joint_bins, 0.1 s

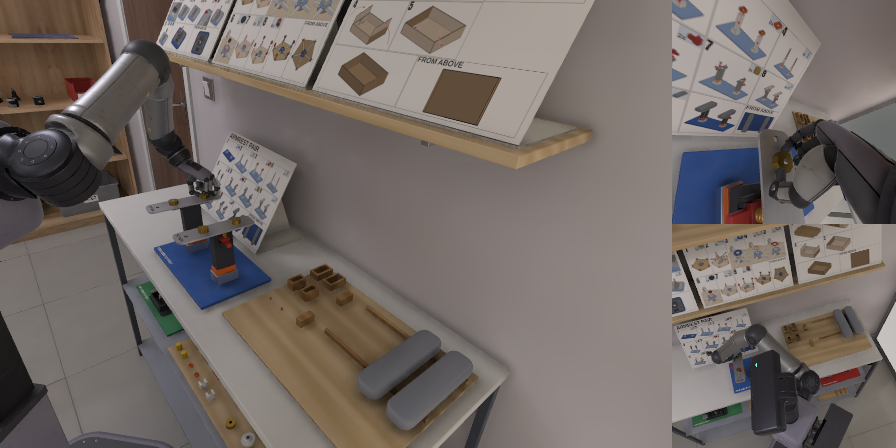R joints 125 9 22 91 112 68 -36, 514 -187 170, 0 0 -100, -1 -100 0, 10, tips 8 23 91, 15 54 92, 6 37 54, -8 34 48. Torso joints 820. Base. Camera -466 -669 655, 88 9 -47, 13 -99 5

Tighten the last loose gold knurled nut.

127 128 128 127 129 129 129 0 128 128 128 128 128 128 128 128 128 128 128 128 128 128 128 128
